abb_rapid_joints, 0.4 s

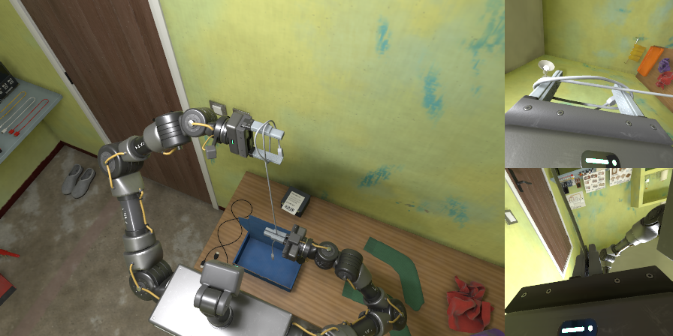R joints 44 35 -37 137 -40 1 80, 375 -1 590, 0 100 0, -100 0 0, 3. L joints 136 31 -78 88 -13 32 -135, 401 -20 1077, 0 -100 0, 0 0 -100, 93. Torso joints 934. Base. Camera -61 -196 1793, 46 25 -85, 41 -91 -5
T_ROB_R: MoveAbsJ [44.3,35.0,-37.3,137.5,-40.4,1.1,80.4], vmax, fine, tool0;
T_ROB_R: g_MoveTo 2.9;
T_ROB_L: MoveAbsJ [135.9,30.8,-77.8,88.4,-12.6,32.3,-134.6], vmax, fine, tool0;
T_ROB_L: g_MoveTo 93.0;
Set_torso [934.0];
Set_base [0.0,0.0,0.0];

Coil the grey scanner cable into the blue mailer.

T_ROB_R: MoveAbsJ [44.7,35.1,-37.2,137.6,-40.5,1.1,81.1], vmax, fine, tool0;
T_ROB_R: g_MoveTo 0.0;
T_ROB_L: MoveAbsJ [135.9,30.8,-77.8,88.2,-12.6,32.4,-134.5], vmax, fine, tool0;
T_ROB_L: g_MoveTo 94.6;
